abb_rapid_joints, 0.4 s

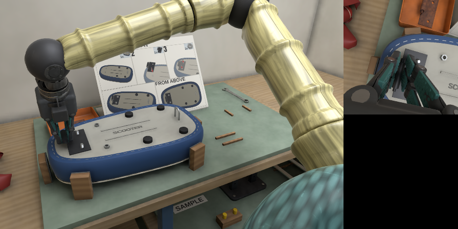R joints 127 31 66 110 -82 -79 -83, 726 -66 141, 33 -14 -93, -40 -92 -1, 14. Torso joints 429. Camera 113 211 521, 57 -67 -47, -76 -65 0
MoveAbsJ [127.3,31.2,65.5,109.8,-82.3,-78.6,-83.4], vmax, fine, tool0;
g_MoveTo 13.8;
Set_torso [428.6];

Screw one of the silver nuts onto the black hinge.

MoveAbsJ [127.4,31.2,65.5,109.8,-82.2,-78.6,-83.5], vmax, fine, tool0;
g_MoveTo 33.4;
